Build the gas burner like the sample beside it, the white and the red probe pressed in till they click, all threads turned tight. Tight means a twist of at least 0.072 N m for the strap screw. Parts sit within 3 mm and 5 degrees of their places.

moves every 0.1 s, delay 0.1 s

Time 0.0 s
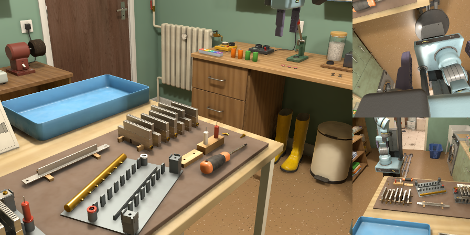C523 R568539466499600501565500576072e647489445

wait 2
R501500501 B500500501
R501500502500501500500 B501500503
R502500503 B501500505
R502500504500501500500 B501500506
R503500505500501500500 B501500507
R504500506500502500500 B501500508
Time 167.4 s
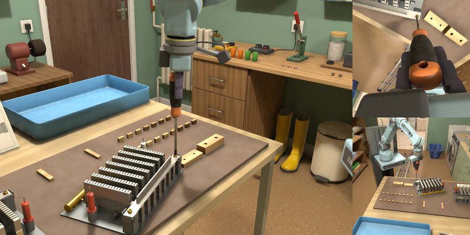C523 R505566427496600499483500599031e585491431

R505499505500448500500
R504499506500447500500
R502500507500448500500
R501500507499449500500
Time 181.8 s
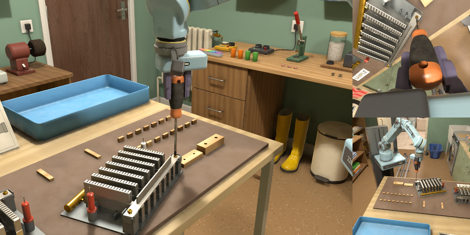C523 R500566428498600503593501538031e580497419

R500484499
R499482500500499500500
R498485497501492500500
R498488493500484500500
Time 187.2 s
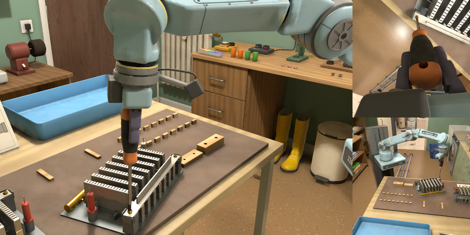C523 R486565375491600498485501599031e568523401

R494504501496551500500
R495504503496553500500
R495505503496553500500
R495504505496554500500
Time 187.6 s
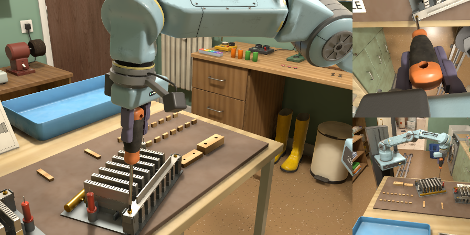C523 R484566375489599499558507581031e567527400

R495504506495554499500
R496504507495556498500
R497504508495556498500
R498504508495555498500
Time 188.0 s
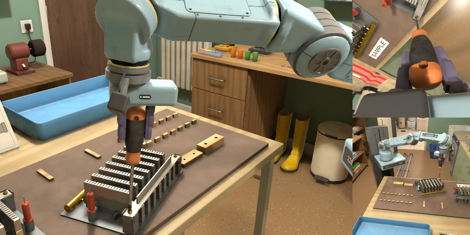C523 R483565378490600500599510512031e564532402

R499504507496553497500
R500504506496553497500
R501504505497551497500
R502504504497551497500
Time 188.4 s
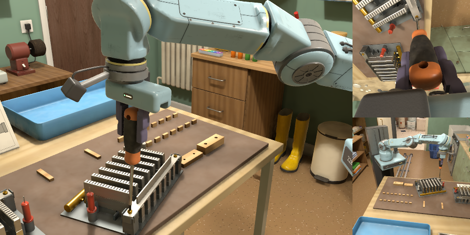C523 R483566381493600499577504436031e561537405

R502504504497551497500
R501504502498538497500
R500503500500520498500
Re501503499
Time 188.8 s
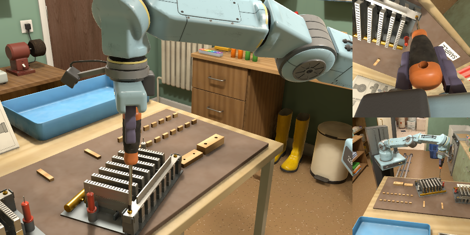C523 R484566382497600498517498402031e561536406

Re503499496
Re502500498
Re501502499
Re501502499
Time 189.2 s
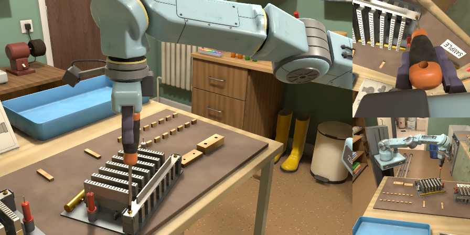C523 R484566382497600498513498401031e560536406

Re501502500
Re501502500
Re501502500
Re501501500
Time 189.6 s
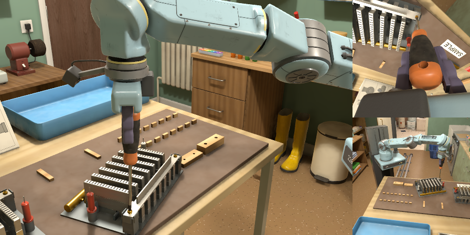C523 R484566382497600498513498401031e560537406

Re501501500
Re501502499
Re501502500
Re501502500
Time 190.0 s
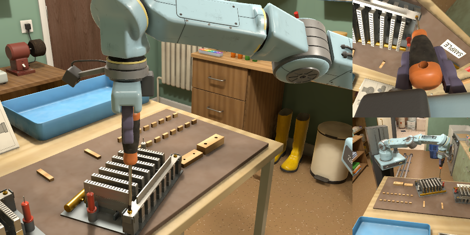C523 R484566382497600498513498401031e560536406

Re501502500
Re501502499
Re501501500
Re501501500
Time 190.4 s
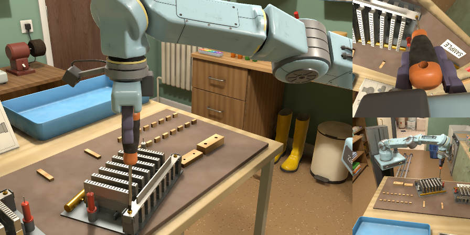C523 R484566382497600498513498401031e560537406

Re501502500
Re501502500
Re501502499
Re501502500
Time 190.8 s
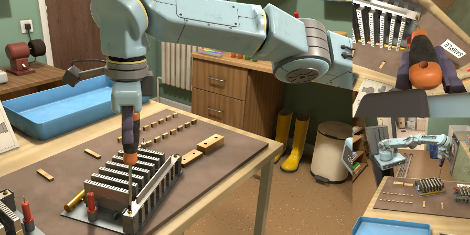C523 R484566382497600498513498401031e560536406

Re501501501
Re501502499
hold
hold
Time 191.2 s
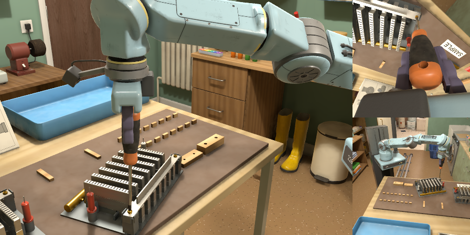C523 R484566382497600498513498401031e560536406

R500500499501498500500
R501497499501493501500e503495493
R501497498501476501500
R500497497502459503500e502495494
